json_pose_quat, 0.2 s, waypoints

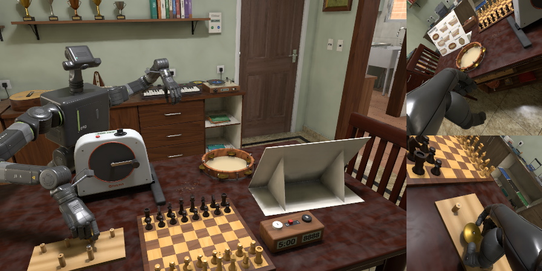R 576 -454 793, 0 0 -100, 98 -18 0, 23, tips 16 20 106, 17 73 108, 7 43 67, -10 41 61, -22 40 55. L 344 382 1010, 0 0 -100, -91 42 0, 52, tips 15 -14 124, 21 -80 126, 4 -80 125, -13 -81 122, -28 -83 109. Base. Camera 1262 -910 1450, -44 81 -38, 88 47 -2
{"right": {"position": [0.576, -0.454, 0.793], "rotation": [0.001, -0.769, -0.639, -0.002], "gripper": 0.023, "thumb": [0.016, 0.020, 0.106], "index": [0.017, 0.073, 0.108], "middle": [0.007, 0.043, 0.067], "ring": [-0.010, 0.041, 0.061], "little": [-0.022, 0.040, 0.055]}, "left": {"position": [0.344, 0.382, 1.010], "rotation": [0.002, -0.537, 0.844, -0.002], "gripper": 0.052, "thumb": [0.015, -0.014, 0.124], "index": [0.021, -0.080, 0.126], "middle": [0.004, -0.080, 0.125], "ring": [-0.013, -0.081, 0.122], "little": [-0.028, -0.083, 0.109]}, "base": [0.000, 0.000, 0.000]}

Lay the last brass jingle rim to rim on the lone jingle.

{"right": {"position": [0.576, -0.454, 0.838], "gripper": 0.008, "thumb": [0.017, 0.026, 0.105], "index": [0.018, 0.067, 0.106], "ring": [-0.010, 0.042, 0.060], "little": [-0.021, 0.040, 0.055]}, "left": {"thumb": [0.015, -0.013, 0.124]}}
